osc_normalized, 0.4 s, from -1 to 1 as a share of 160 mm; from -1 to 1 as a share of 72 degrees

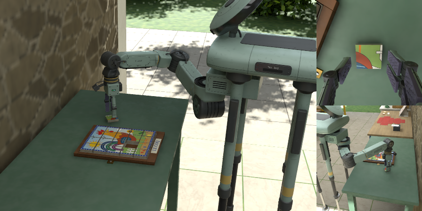R 673 0 886, 0 0 -100, 64 -77 0, 63. Base. Camera -66 1531 1676, 29 -87 -41, -94 -33 2

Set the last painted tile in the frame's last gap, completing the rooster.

[0.005, 0.007, -0.070, 0.000, 0.000, 0.000, -0.05, 0.000, 0.000, 0.000]
